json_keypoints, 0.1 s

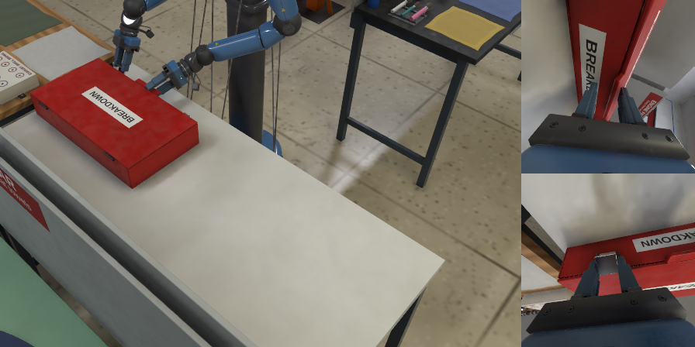R 394 -145 102, 43 0 -90, -1 100 0, 34. L 394 33 88, 88 -29 -38, 40 1 92, 39. Base. Camera 1299 1364 1305, -52 -46 -72, -68 73 3
{"right": {"points": [342.5, -145.7, 210.8, 394.1, -172.6, 102.3, 393.6, -118.3, 102.3]}, "left": {"points": [288.8, 68.5, 133.4, 405.8, 33.6, 114.5, 382.3, 33.0, 60.9]}, "base": [0.0, 0.0, 0.000]}

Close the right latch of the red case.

{"right": {"points": [346.7, -146.9, 213.1, 398.9, -171.9, 104.9, 398.7, -120.6, 105.2]}, "left": {"points": [289.4, 68.5, 132.6, 406.2, 33.8, 113.0, 382.7, 33.1, 60.0]}, "base": [0.0, 0.1, 0.000]}
